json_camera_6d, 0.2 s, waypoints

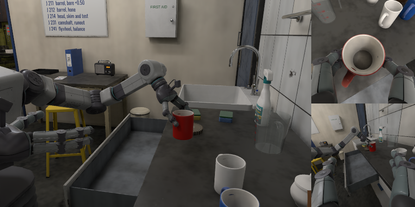R -200 46 485, 49 -18 85, 86 26 -44, 126, tips 0 -75 146, 12 74 147, -12 74 147. L 99 60 872, 52 83 -20, -63 22 -75, 70, tips 0 44 145, 12 -43 147, -12 -43 146. Camera 1293, 1 -96 -29
{"right": {"position": [-0.200, 0.046, 0.485], "rotation": [0.142, -0.949, -0.282, 0.862, 0.259, -0.437], "gripper": 0.126, "thumb": [0.000, -0.075, 0.146], "index": [0.012, 0.074, 0.147], "middle": [-0.012, 0.074, 0.147]}, "left": {"position": [0.099, 0.060, 0.872], "rotation": [0.574, -0.517, -0.636, -0.631, 0.216, -0.745], "gripper": 0.070, "thumb": [0.000, 0.044, 0.145], "index": [0.012, -0.043, 0.147], "middle": [-0.012, -0.043, 0.146]}}

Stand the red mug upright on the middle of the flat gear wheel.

{"right": {"position": [-0.200, 0.046, 0.485], "rotation": [0.141, -0.949, -0.282, 0.862, 0.258, -0.437], "gripper": 0.126, "thumb": [0.000, -0.075, 0.146], "index": [0.012, 0.074, 0.147], "middle": [-0.012, 0.074, 0.147]}, "left": {"position": [0.115, 0.045, 0.920], "rotation": [0.613, -0.528, -0.588, -0.558, 0.239, -0.795], "gripper": 0.055, "thumb": [0.000, 0.008, 0.136], "index": [0.012, -0.013, 0.141], "middle": [-0.012, -0.013, 0.140]}}
